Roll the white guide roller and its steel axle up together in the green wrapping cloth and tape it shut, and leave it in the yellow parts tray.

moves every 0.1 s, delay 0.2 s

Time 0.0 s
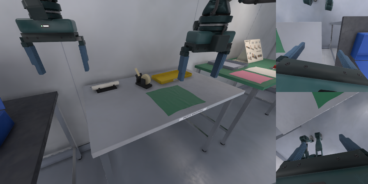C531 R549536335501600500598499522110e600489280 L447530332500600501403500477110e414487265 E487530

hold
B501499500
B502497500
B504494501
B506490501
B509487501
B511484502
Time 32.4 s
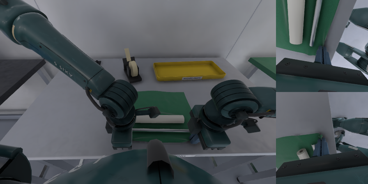C546 R549598290500600501500501400002e622540275 L491598290500600501501501400002e431505314 E508545

R501493475486500500500 L499493475485500500500
R501491474483500500500 L499491475483500500500
R501482492487500499500 L499483493487500500500
R500472515492500499500 L499473514492500500500
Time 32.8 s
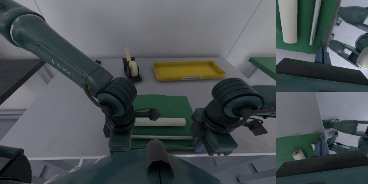C546 R549595281500598483501483402002e622540275 L491595280500598482500482402002e427509314 E508545

R500470529495500500500 L500470528494500500500
R500474535496500500500e489486513 L500474535495501500500e486499495
R500481540494500500500 L500482539494501500500
R499489542491500500500 L500490541492500500500
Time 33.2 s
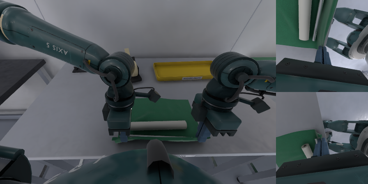C546 R549584291500596473501473404002e619535279 L491584290500596472500472404002e419509312 E508545

R499501541488500500500 L500501540488500501500
R500510539487500499500e474498524 L500510538486500501500
R500519534487500499500e474497522 L500519533486500500500
R500523527488500500500e477499518 L500524526488500499500
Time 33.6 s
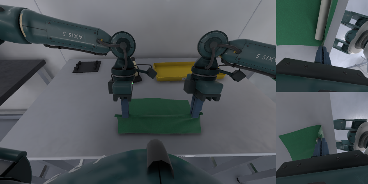C546 R548583308500590457500457410002e609535289 L491583308500590457500457410002e420517315 E508545

R500525515489500500500e481505514 L500525514490500500500
R500523505492500500500 L500522503492500500500
R500514499496500500500 L500513499495500500500
L501504500
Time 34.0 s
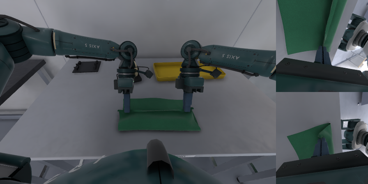C546 R549593315501582443500443418002e601536295 L491592314500582443500443418002e424527319 E508545

R500501500
hold
hold
hold
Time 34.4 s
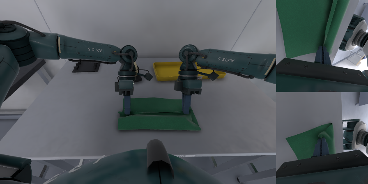C546 R549594315501582442500442418002e601537295 L491594314500581441500441419002e424528319 E508545

hold
R500499500500500500520 L500499500500500500535
R500498501 L500498501
R500497501 L500498501
